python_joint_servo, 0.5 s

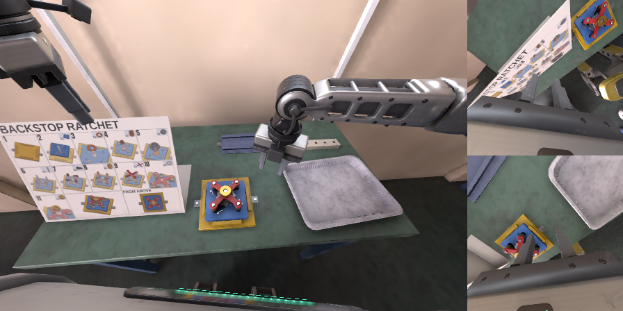R joints 89 32 -95 113 -93 85 100, 378 -83 148, 0 1 -100, -33 -94 -1, 42. L joints 138 69 -114 117 114 -102 -1, 345 304 332, 0 0 -100, -73 -68 0, 30. Torso joints 473. Base. Head 4 50. Camera 117 5 502, 64 4 -77, 7 -100 0
right.servo_j([1.557, 0.564, -1.658, 1.972, -1.618, 1.482, 1.751])
right.gripper.move(0.042)
left.servo_j([2.407, 1.208, -1.986, 2.035, 1.986, -1.778, -0.011])
left.gripper.move(0.030)
torso.move(0.473)
base.move(0.000, 0.000, 0.000)
head.move(0.068, 0.872)

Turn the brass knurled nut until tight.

right.servo_j([1.648, 0.813, -1.633, 1.936, -1.525, 1.549, 1.453])
left.servo_j([2.408, 1.207, -1.986, 2.034, 1.987, -1.780, -0.012])
head.move(0.065, 0.872)
